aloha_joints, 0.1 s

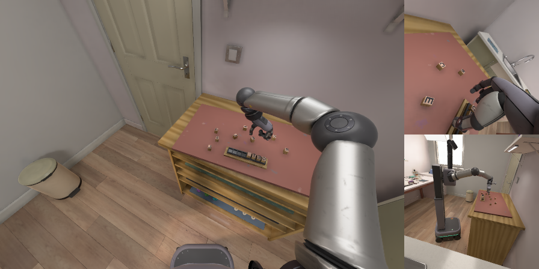R joints 116 27 44 70 103 100 -35, 541 -253 968, 0 0 -100, -43 -90 0, 39, tips 13 4 104, 13 75 105, 6 37 63, -8 34 55. Torso joints 762. Base. Head 0 48. Camera 130 -2 1433, 67 0 -74, 0 -100 0
[2.027, 0.469, 0.771, 1.230, 1.802, 1.747, -0.612, 0.48, 0.013, 0.004, 0.104, 0.013, 0.075, 0.105, 0.006, 0.037, 0.063, -0.008, 0.034, 0.055, 0.762, 0.000, 0.000, 0.000, 0.000, 0.837]

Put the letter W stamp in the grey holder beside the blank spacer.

[2.033, 0.465, 0.774, 1.254, 1.782, 1.728, -0.642, 0.48, 0.013, 0.005, 0.104, 0.013, 0.075, 0.105, 0.006, 0.037, 0.062, -0.008, 0.034, 0.055, 0.762, 0.000, 0.000, 0.000, 0.000, 0.837]
